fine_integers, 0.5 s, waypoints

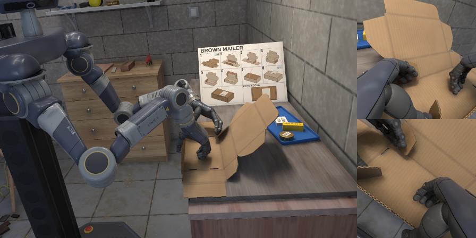R 521 -81 865, -35 14 -92, 93 14 -33, 59, tips 15 6 124, 21 79 125, 4 80 123, -11 79 120, -28 82 109. L 575 44 879, -13 -76 -63, -97 23 -9, 78, tips 15 -1 125, 21 -93 125, 4 -93 125, -12 -93 122, -28 -94 107. Base. Camera 570 -968 1390, -8 91 -41, 99 5 -9
52098,-8131,86499,-18364,-20705,1860,5881,1528,551,12440,2081,7884,12547,410,7981,12296,-1132,7863,11998,-2750,8185,10914,57534,4366,87872,14403,-19047,7770,7752,1479,-58,12461,2109,-9312,12523,385,-9308,12512,-1247,-9284,12201,-2804,-9441,10719,0,0,0

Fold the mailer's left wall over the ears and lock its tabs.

51616,-8249,84704,-18170,-20303,2339,6224,1486,792,12499,2083,8507,12590,407,8510,12500,-1241,8107,12150,-2760,8188,10912,55586,11634,88179,15487,-20677,8850,7774,1534,-14,12403,2097,-9306,12525,390,-9328,12513,-1263,-9396,12132,-2729,-9461,10716,9,2,-3
